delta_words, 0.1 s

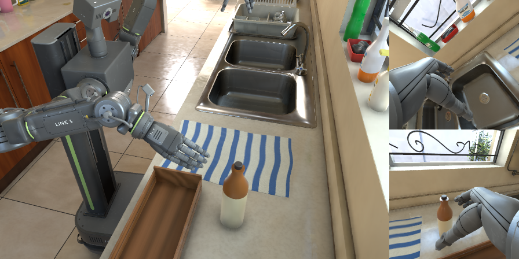R -8 484 532, 60 74 32, 61 -17 -77, 81, tips 13 -10 103, 18 89 104, 3 90 105, -11 90 102, -24 88 86. L 153 350 1141, 0 100 0, -99 0 15, 81, tips 13 10 103, 18 -89 104, 3 -90 105, -11 -90 102, -24 -88 86. Base. Camera 723, 0 63 78, 100 0 0

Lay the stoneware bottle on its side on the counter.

R left 5 down 30 near 30 tipaway 6 cw 7 tipright 5 L right 0 tipaway 0 B500500500
